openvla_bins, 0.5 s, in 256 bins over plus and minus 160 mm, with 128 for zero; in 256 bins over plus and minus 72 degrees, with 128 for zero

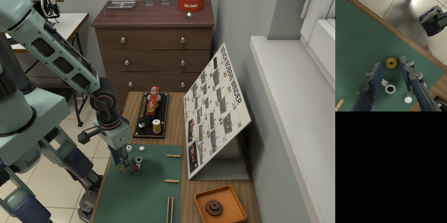R -152 166 823, 4 75 67, -72 -44 54, 34. Base. Camera 1512, -4 -74 -67

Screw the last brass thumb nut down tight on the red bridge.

128 137 137 128 128 128 63 128 128 128
